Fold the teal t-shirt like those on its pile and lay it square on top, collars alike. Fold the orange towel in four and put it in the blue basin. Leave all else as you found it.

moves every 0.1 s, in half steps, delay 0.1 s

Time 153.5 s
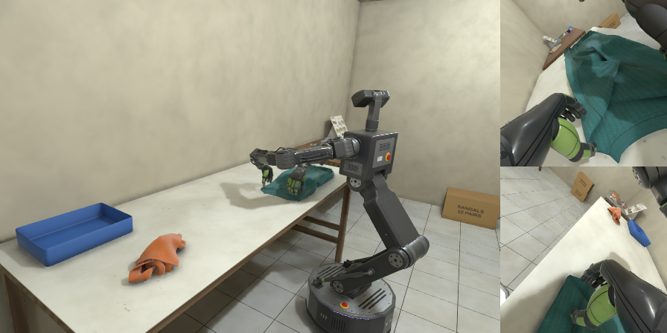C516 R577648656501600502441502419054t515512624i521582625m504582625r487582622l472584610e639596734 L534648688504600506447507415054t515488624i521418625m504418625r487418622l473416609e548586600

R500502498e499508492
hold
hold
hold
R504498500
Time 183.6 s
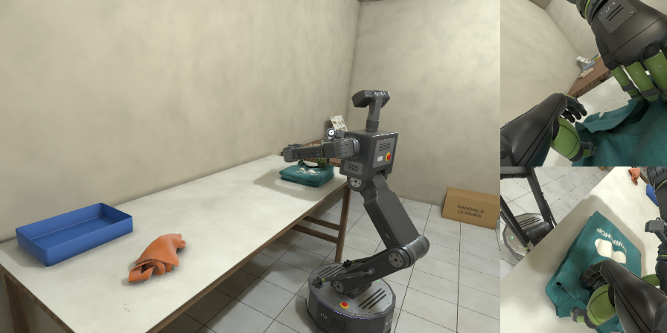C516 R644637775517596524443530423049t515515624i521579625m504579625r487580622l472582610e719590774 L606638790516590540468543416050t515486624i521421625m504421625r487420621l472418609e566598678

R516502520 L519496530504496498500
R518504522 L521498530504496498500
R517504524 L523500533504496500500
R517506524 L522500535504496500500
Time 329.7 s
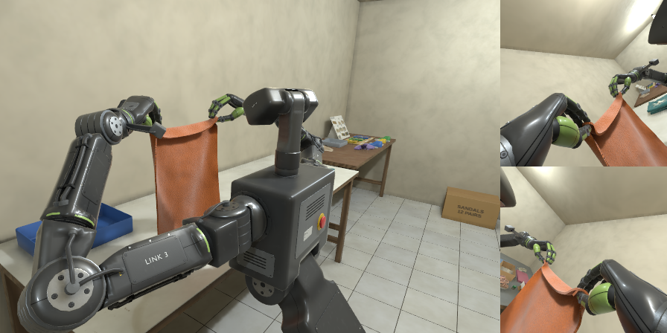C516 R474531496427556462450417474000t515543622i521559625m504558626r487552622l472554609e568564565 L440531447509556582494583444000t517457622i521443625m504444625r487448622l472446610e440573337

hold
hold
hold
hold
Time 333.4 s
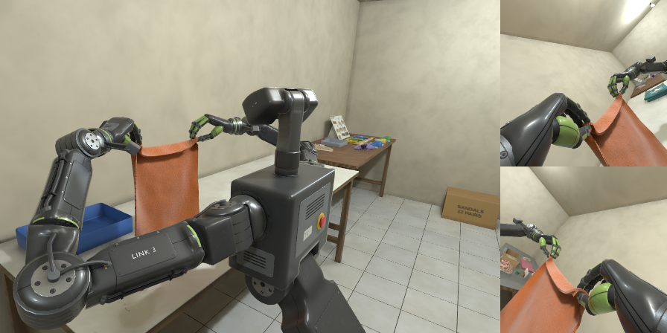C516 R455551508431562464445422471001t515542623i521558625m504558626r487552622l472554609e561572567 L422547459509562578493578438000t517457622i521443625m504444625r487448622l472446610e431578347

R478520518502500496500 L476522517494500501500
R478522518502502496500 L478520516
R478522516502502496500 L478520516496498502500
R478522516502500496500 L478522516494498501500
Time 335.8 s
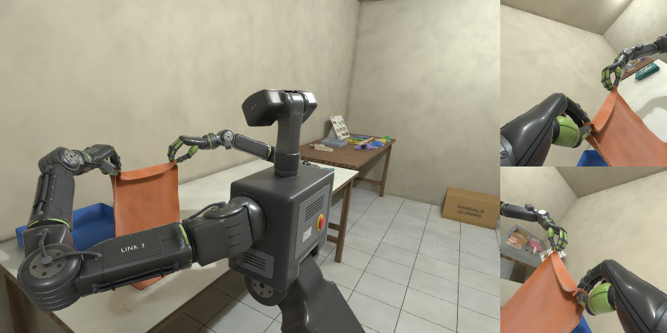C516 R434575523441574469434433465001t515542623i521558625m504557626r487552622l472554609e546580567 L400571474508575566492567426000t517457623i521443625m504444625r487448622l472446610e420585363

hold
hold
hold
hold
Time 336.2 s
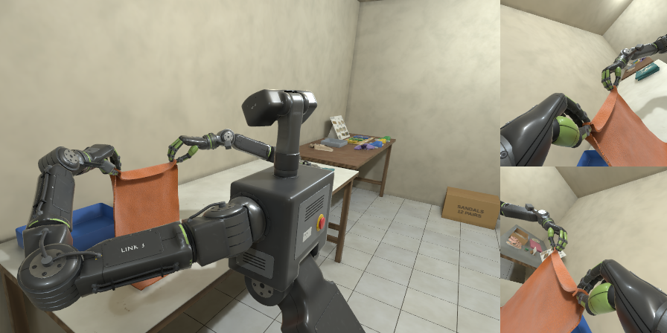C516 R434575523441574469434433465001t515542623i521558625m504557626r487552622l472554609e546580567 L400571474507575566492567426000t517457623i521443625m504444625r487449622l472447610e420585363

hold
hold
hold
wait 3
R498502502500500498500 L498502502
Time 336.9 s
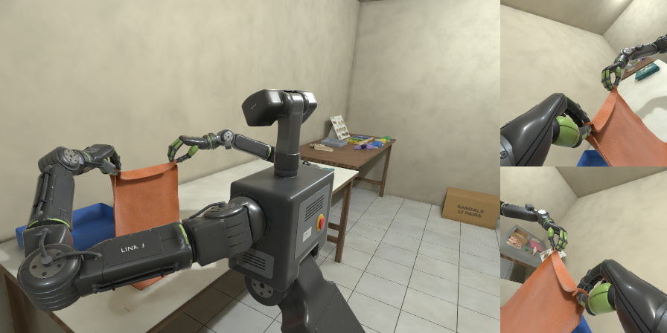C516 R434575523441574469434433465001t515542623i521558625m504557626r487552622l472554609e546580567 L400571474507575566492567426000t517457623i521443625m504444625r487449622l472447610e420585363

R493506505 L493506505
R487512511500500498500 L487512509498500502500
R482516514502500496500 L483516512496500502500
R478522516 L478522516494500499500
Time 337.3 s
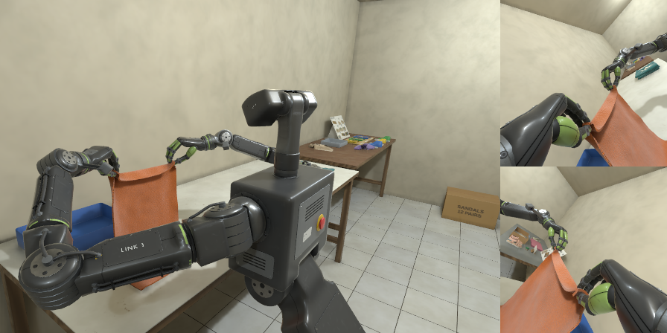C516 R432577525442575469433434465001t515542623i521558625m504557626r487552622l472554609e544581567 L398574475507575566491566425000t517457623i521443625m504444625r487449622l472447610e420585365

R476524517502502496500 L474524517494500499500
R476526519503502494500 L474524519496500502500
R476526519503500494500 L476526517496498502500
R476526519502500496500 L476526517494498501500
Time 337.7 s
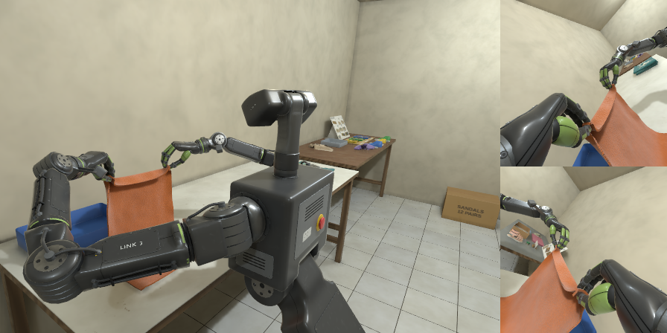C516 R425584530445578471430438464001t515542623i521558625m504557626r487552622l472554609e538584566 L391580480507578562492563422000t517457623i521443625m504444625r487449622l472447610e417587371

R476524517504500496500 L476524517494500501500
R476526517504500496500 L476524517496500502500
R476526517502500496500 L474526517494500501500
R476526517503502494500 L474528517494500501500
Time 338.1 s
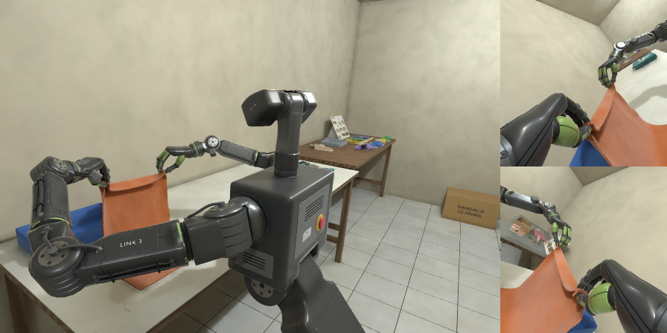C516 R420589533447580472429440462001t515542623i521558625m504557626r487552622l472554609e534586565 L386586483507580559491560420000t517457623i521443625m504444625r487449622l472447610e416588376

R474526519505502492500e471500491 L474526519492500501500
R472526519505500492500e465500488 L472526521492498501500
R470528521505500492500e463502486 L472526521492498503500
R472530521505500492500e465502486 L472528521492500503500
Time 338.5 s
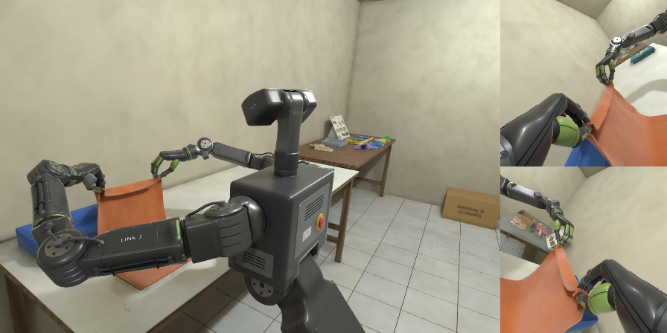C516 R414596537452584474426445461001t515542623i521558625m504557626r487552622l472554609e527587563 L380593488506584554491555417000t517457623i521443625m504444625r487449622l472447610e414589384

R474528519505500492500e465498486 L474528519492500501500
R478526516505502494500 L478528516492498501500
R485528510505502494500 L485526510492500501500
R498530502505498492500 L498528502492502501500
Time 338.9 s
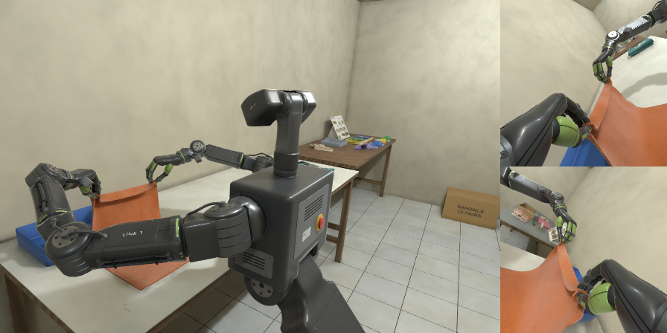C516 R408603541456587477423451460001t515542623i521558625m504557626r487552622l472554609e520587560 L374600492506587549491549413000t517457623i521443625m504444625r487449622l472447610e413588392

R509530495503496492500 L511528495492504501500e500500502
R520526486503496494500 L522526486492504503500
R528518481505496494500 L528518481494504503500
R535510478505494494500 L535512478494506501500
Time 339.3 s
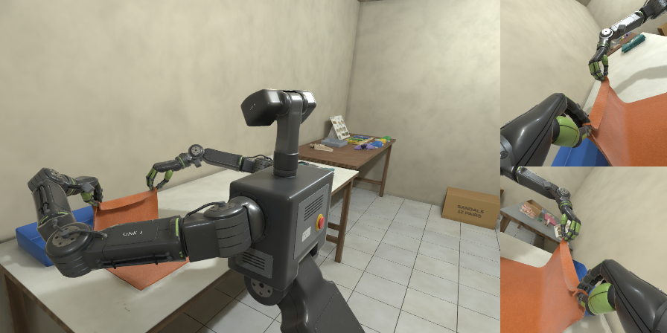C516 R411610539462590479422456456001t515542623i521558625m504557625r487552622l472554609e521588560 L377607489506590543487543411000t517457623i521443625m504443625r487449622l472447610e414589390

R535506478505494494500 L537508478494506499500
R535504476503496494500 L537504476492504501500
R535500476503496494500 L539502476492504501500
R537500476503496492500 L541502474494504501500
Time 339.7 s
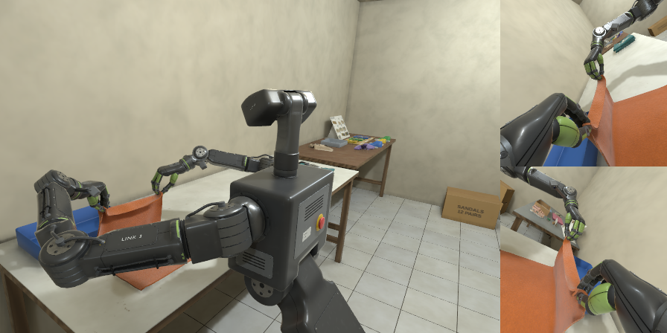C516 R418611534467592480422461452001t515542623i521558625m504557625r487552622l472554609e526588562 L385608484507592538483538409000t517457623i521443625m504443625r487449622l472447610e415590383

R537502476503494492500e517488508 L541502474494504501500
R535504476505494494500 L537504476492506501500
R533506477505494494500 L535506478492506501500e504492478
R533508477503494494500 L537510478494508501500e504492478
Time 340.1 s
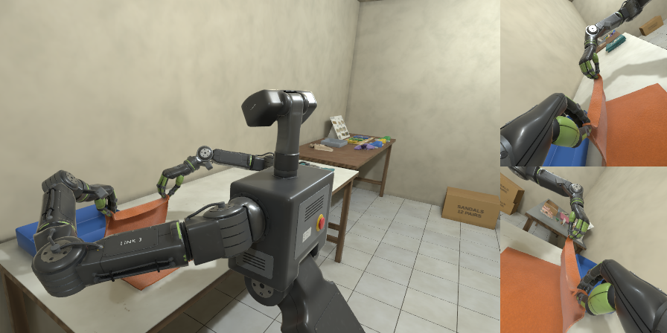C516 R425613530471594481422466448001t515541623i521558625m504557625r487552622l472554609e529586563 L392610479507594533480534408000t517457623i521443625m504443625r487449622l472447610e416590378

R533510477502492496500 L537512476496508502500
R533514477502492496500 L535516478496508502500
R533516477503492494500 L535518478494508501500
R530520479503492494500 L534518480494508501500
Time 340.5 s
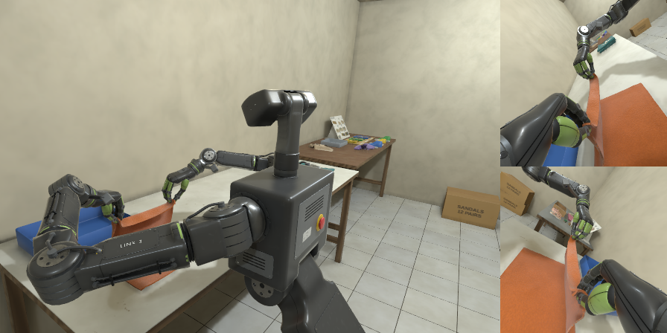C516 R433616524476595482424470442001t515541623i521558625m504557625r487552622l472554609e534587565 L400614474508595529473530408000t517457623i521443625m504444625r487449622l472447610e418589372

R528522481504492496500 L532520479494508501500
R528522481504492496500 L530524481494508501500
R528520481502494496500 L530524481494506501500
R526522481502494496500 L528524481496506502500
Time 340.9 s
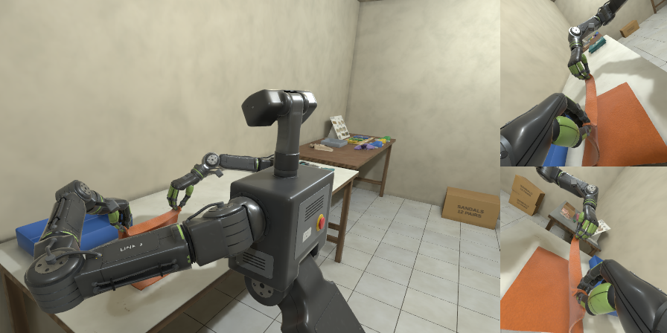C516 R438621521480596483426474438001t515541623i521558625m504556625r487552622l472554609e536588565 L406618470508597525469526409000t517457623i521443625m504444625r487449622l472447610e419590369

R524524483502494496500 L528526483496506502500
R524526485502494496500 L526528483496506502500
R524528485502494496500e506502501 L526530485496506500500
R524532485502494496500 L524532485496506500500
